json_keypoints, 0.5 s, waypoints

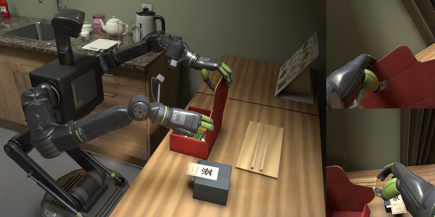R 695 -154 223, 33 71 -63, 94 -24 22, 30, tips 15 25 124, 24 70 125, 6 69 126, -10 40 66, -21 39 60. L 694 70 259, 55 0 -83, -83 -2 -55, 38, tips 15 -21 124, 21 -74 125, 4 -74 125, -12 -74 122, -28 -76 109. Base. Camera 899 -929 755, -35 78 -51, 91 41 1
{"right": {"points": [655.8, -238.2, 298.5, 671.7, -147.5, 217.6, 718.6, -159.5, 228.6], "thumb": [15.1, 24.9, 124.0], "index": [24.2, 69.6, 125.3], "middle": [6.4, 69.5, 125.5], "ring": [-9.7, 40.1, 66.1], "little": [-21.2, 38.9, 59.6]}, "left": {"points": [627.9, 69.5, 358.9, 669.8, 69.3, 242.7, 718.4, 70.4, 274.9], "thumb": [15.2, -20.7, 124.1], "index": [20.9, -73.9, 125.3], "middle": [4.3, -73.9, 125.1], "ring": [-12.2, -73.7, 121.9], "little": [-27.8, -75.7, 109.1]}, "base": [0.0, 0.0, 0.000]}

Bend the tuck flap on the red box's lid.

{"right": {"points": [654.8, -236.9, 298.5, 671.2, -146.4, 217.4, 718.7, -159.0, 228.7], "thumb": [15.1, 23.7, 124.4], "index": [24.2, 70.0, 125.3], "middle": [6.4, 69.4, 125.1], "ring": [-9.8, 39.5, 66.3], "little": [-21.0, 39.4, 58.7]}, "left": {"points": [585.0, 69.6, 329.2, 674.6, 70.2, 248.8, 686.7, 70.6, 264.8], "thumb": [18.5, -57.2, 111.2], "index": [20.4, -52.5, 119.5], "middle": [4.3, -61.4, 121.9], "ring": [-12.2, -67.3, 121.9], "little": [-27.8, -70.9, 109.1]}, "base": [0.3, 0.3, 0.000]}
